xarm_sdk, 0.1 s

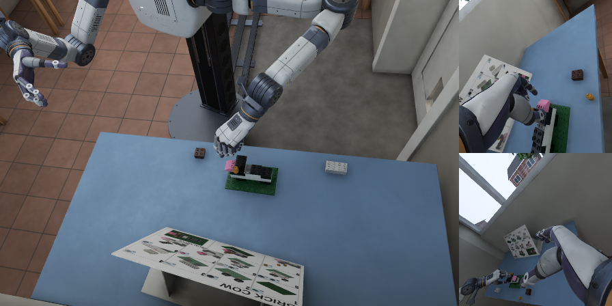R 539 -48 341, -19 96 -19, 98 19 -3, 96, tips 15 -12 123, 21 106 124, 4 106 125, -13 107 122, -28 104 102. L 417 420 126, 19 5 -98, -82 55 -13, 23, tips 15 -20 124, 15 -73 126, 6 -44 74, -10 -40 66, -22 -39 59. Base. Camera 838 742 1002, -40 -31 -86, -48 87 -9
right.set_servo_cartesian([538.6, -47.7, 340.9, -171.4, -78.6, 92.3])
right.set_gripper_position(850)
right.move_thumb(14.9, -12.0, 123.1)
right.move_index(21.1, 105.6, 124.2)
right.move_middle(3.9, 106.3, 125.3)
right.move_ring(-12.6, 106.7, 121.6)
right.move_little(-28.1, 104.4, 102.2)
left.set_servo_cartesian([417.5, 420.2, 125.9, -172.3, 8.2, -122.8])
left.set_gripper_position(205)
left.move_thumb(14.9, -20.3, 124.4)
left.move_index(15.3, -73.4, 125.6)
left.move_middle(6.4, -43.6, 74.2)
left.move_ring(-9.7, -40.3, 65.7)
left.move_little(-21.8, -39.5, 59.3)
base.move(0.0, 0.0, 0.0)

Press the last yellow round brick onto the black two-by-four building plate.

right.set_servo_cartesian([538.5, -47.7, 340.9, -171.4, -78.6, 92.3])
left.set_servo_cartesian([401.2, 403.9, 118.7, -172.4, 2.2, -116.3])
left.move_thumb(15.0, -20.4, 124.9)
left.move_index(15.3, -73.3, 125.6)
left.move_middle(6.4, -43.7, 74.4)
left.move_little(-21.6, -39.5, 59.4)
base.move(-0.1, 0.0, 0.0)
